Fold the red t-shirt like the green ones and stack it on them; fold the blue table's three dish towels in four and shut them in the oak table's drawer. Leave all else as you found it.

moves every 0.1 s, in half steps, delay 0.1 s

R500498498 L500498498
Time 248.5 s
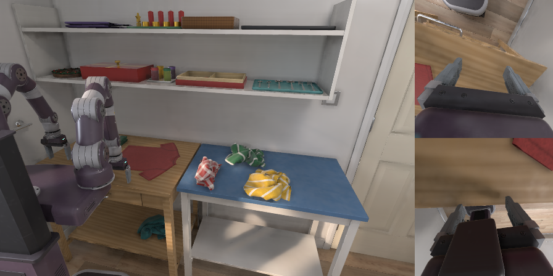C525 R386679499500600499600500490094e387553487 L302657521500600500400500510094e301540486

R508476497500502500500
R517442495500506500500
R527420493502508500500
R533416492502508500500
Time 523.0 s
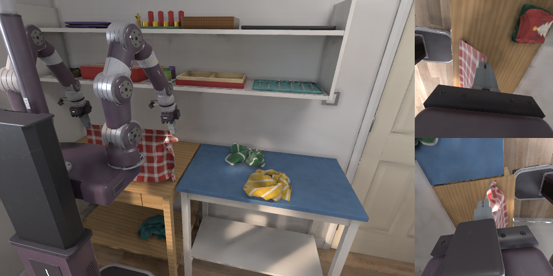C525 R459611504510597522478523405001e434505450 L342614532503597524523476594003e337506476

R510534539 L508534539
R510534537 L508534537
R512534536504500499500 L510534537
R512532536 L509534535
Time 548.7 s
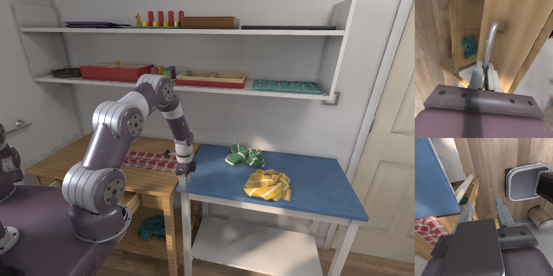C525 R476654454500600500476500403052e461538416 L335706462520557579514418556012e313608432

L493498458
L493498458
L493498460
L493498460
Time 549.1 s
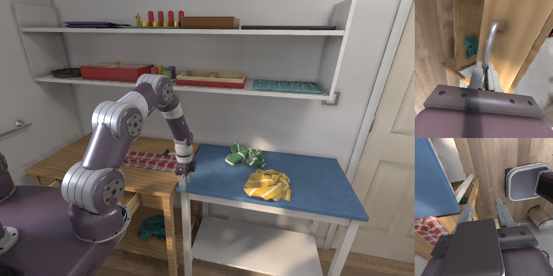C525 R476653454500600500476500403052e461538416 L333706454520557579514418555012e306609425

L493498460
L493498460
L494498462
L496498474
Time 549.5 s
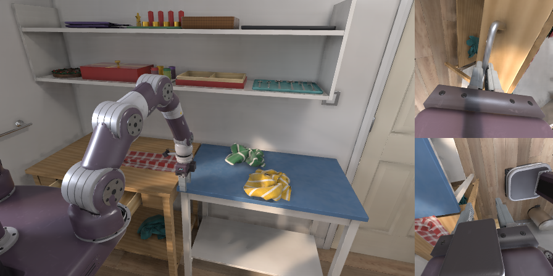C525 R476653454500600500476500403052e461538416 L331706446520557579514418556012e298610416

hold
hold
hold
L499498484
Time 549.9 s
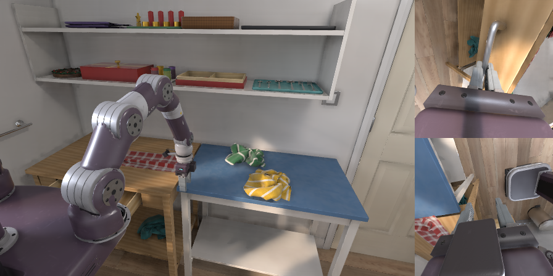C525 R476653454500600500476500403052e461538416 L330706444520557579514418556012e296610412

L495498472
L495498466
L495498464
L495498464
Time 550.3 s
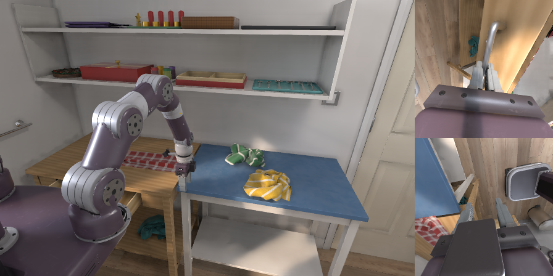C525 R476653454500600500476500403052e461538416 L329706440520557579514418556012e292611405

L494498468
L498498480
hold
hold
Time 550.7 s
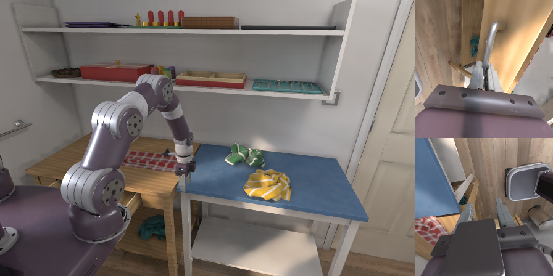C525 R476653454500600500476500403052e461538416 L328706434520557579514418556012e288611394

L500498485
L496498474
L494498468
L495498470
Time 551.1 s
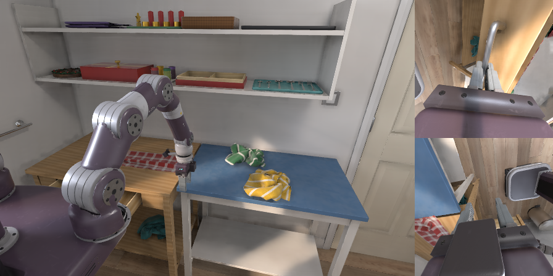C525 R476654454500600500476500403052e461538416 L327706432520557579514418556012e287611389

L495498470
L495498472
L498498482
hold
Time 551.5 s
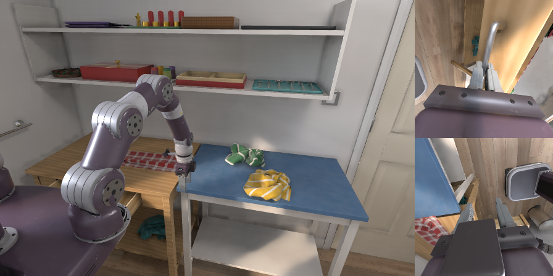C525 R476653454500600500476500403052e461539416 L326706426520557579514418556012e286611378

L501498496
hold
L501498496501498502514
L501498496501498502503
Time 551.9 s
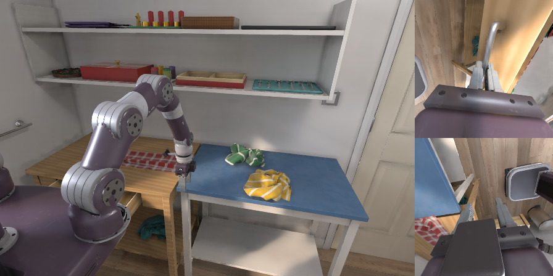C525 R476653454500600500476500403052e461539416 L326706425520557579514418556016e286611377

L499498498500498500500
hold
L497500499500498500515
L499500498
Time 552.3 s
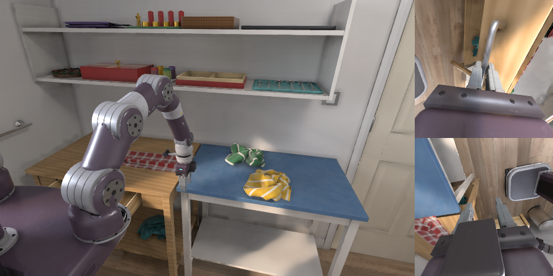C525 R476653454500600500476500403052e461539416 L326706425519557580513418556015e286611377

L499500498500500500500
L500498500
L499496498
L498490488
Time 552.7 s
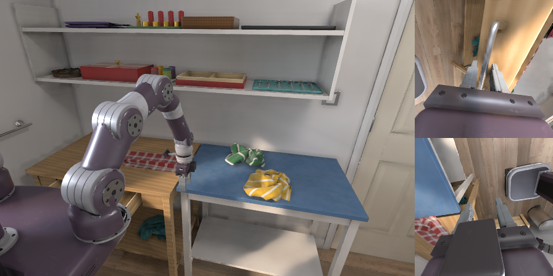C525 R476653454500600500476500403052e461539416 L326706425519557580513418556030e286611376

L495484477
L492472461500500500503
L488466451
L493476465
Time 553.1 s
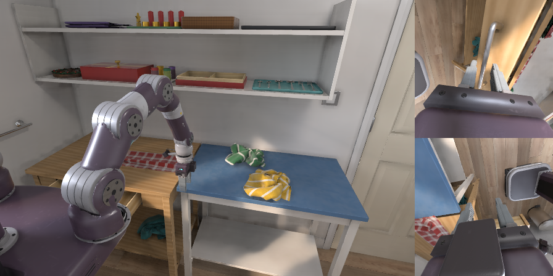C525 R476653454500600500476500403052e461539417 L324701419519557580513418556033e285608367

L498490486500502500500
hold
hold
hold
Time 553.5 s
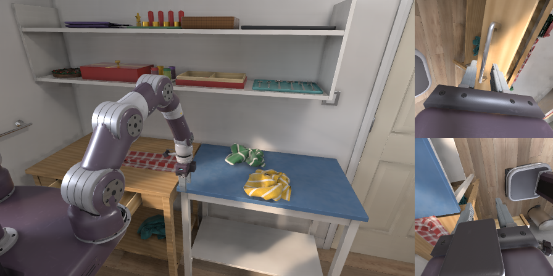C525 R476653454500600500476500403052e461539416 L324699416519557580514418556033e286604360

hold
R498498501500490500500 L473470513497494509503
R495500504500480500503 L444444529493486519504
R494500506500478500500e499504503 L438436537491486518500e473416584
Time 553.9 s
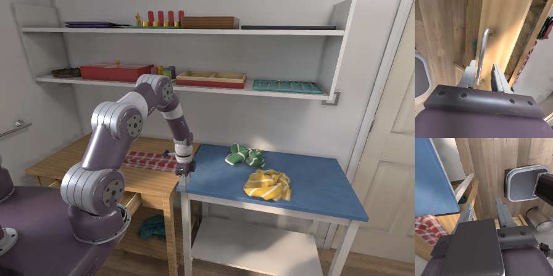C525 R476653454500600500481500402054e461539417 L320695418514560579516420558037e285601362

R493500504500478500500e495500504 L442436542489488512503e480454550
R490500503500476500500 L450438546490490507500
R490498503500476500500 L459440549486494502500
R490500503500476500500e496500499 L473442553487494500500e526408607
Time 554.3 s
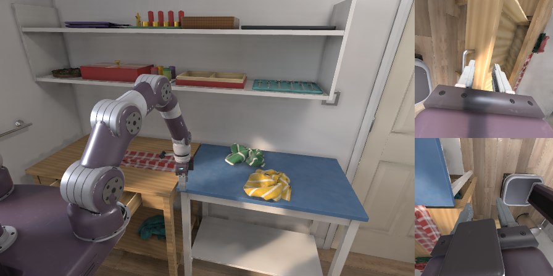C525 R474653455500600500499500400055e460539417 L308682427503567574517427566040e279584382

R490500503500478500500 L483444552489494499506
R488498502502476499500 L495446556486496502500
R488498502502476499503 L503448562481496506504
R486498502502476499500 L509448573480496511500
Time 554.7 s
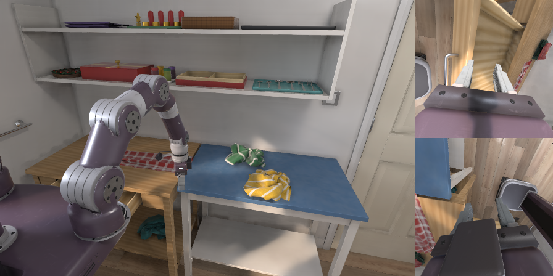C525 R471653456500600501517501401055e458539418 L305671438500576566515435575050e286564405

R484500503502474499500 L514450582482498510503
R484498501502474499500 L517452587483498512500
R484498501502476499500 L518456589483496514504
R484498501502476499500 L519464584486494515500
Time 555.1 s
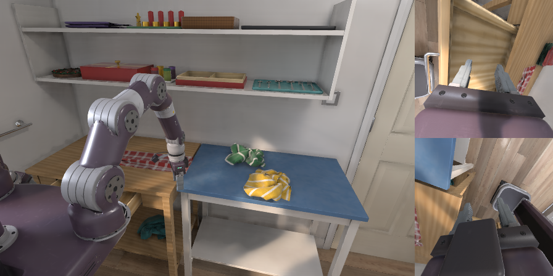C525 R468654457501600502535501406058e456538418 L308661456492584554518448584057e308546426

R482498502502474499500 L521470579487496517500
R482498504504478499500 L526478567487510513500
R482498504504482499500 L532484559489522506500
R482498502502484499500 L540486552489528504500
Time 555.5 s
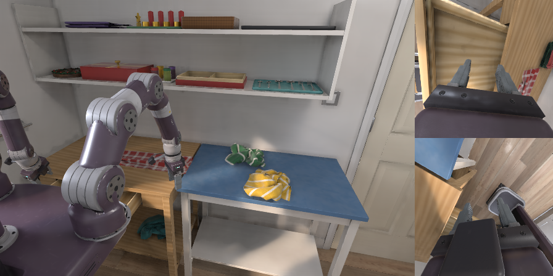C525 R464654458501600504550503413058e453538418 L312656471484587546523458588057e325538433

R482498502502484499500 L551488547488528502500
R482498504504482499500 L565488544490528501500
R485500505504482499500 L572488542490530501500
R485500505502484499500 L579488538490530501500
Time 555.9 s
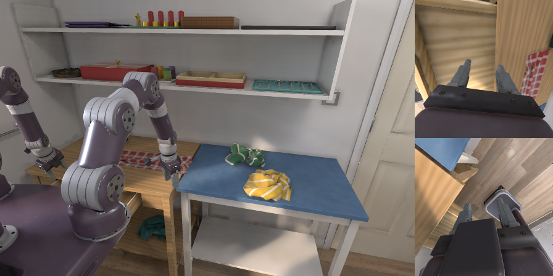C525 R460654459502600506562504421058e451537418 L325654483492591540543467584057e332536437

R482498504501484497500 L584490534490530501500
R480498504501484497500 L587494529490530501500
R480498504502482499500 L588494526490528501500e549510507
R480498504504482499500e490498503 L592492525490530503500e549516503
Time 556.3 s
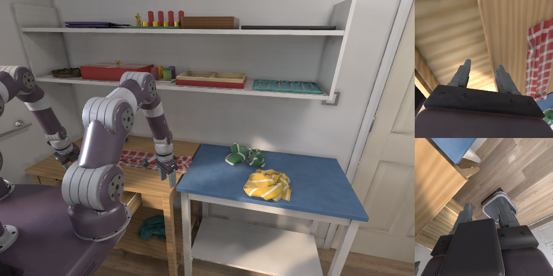C525 R456654460502600507571504430058e448537419 L342652491500594533562474574057e342536440

R480498504504484499500 L590494524490530503500e548516506
R479498507504484499500 L583494522490530503500e542516514
R479500507502482499500 L573498518490530503500e537518516
R477498507502484499500 L567498518493530504500e534518514
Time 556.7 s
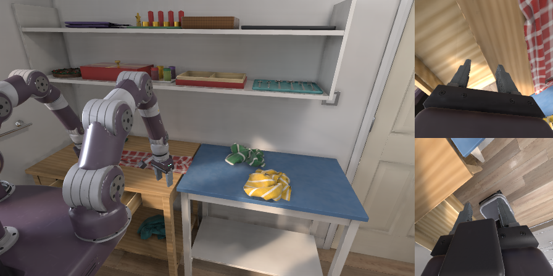C525 R452654462502599510580505440058e445537419 L361651497503597525577482561057e352540441

R477498505502486499500 L560500516497528503500
R474498504504486499500 L557500515497528503500
R475498506504486499500 L560498516497530503500
R473498507502486499500 L560500516497530503500
